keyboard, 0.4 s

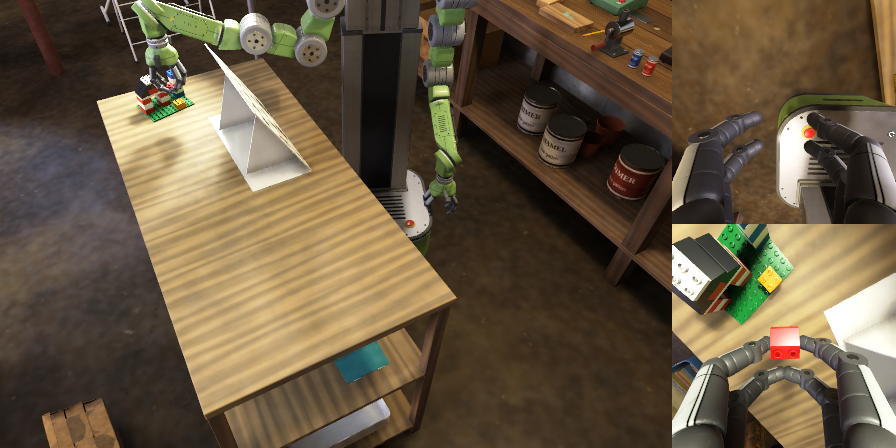R -545 924 1470, 0 100 0, 100 0 -2, 25, tips 19 -19 146, 18 22 146, -18 5 141, -18 -5 141. L 366 1423 1403, 0 100 0, -100 0 -5, 49, tips 18 33 146, 18 -33 146, -18 -33 146, -18 33 146. Base. Camera 1865, -1 73 68, 100 2 0

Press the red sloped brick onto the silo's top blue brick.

R> a38 r6 w107 e33 x15
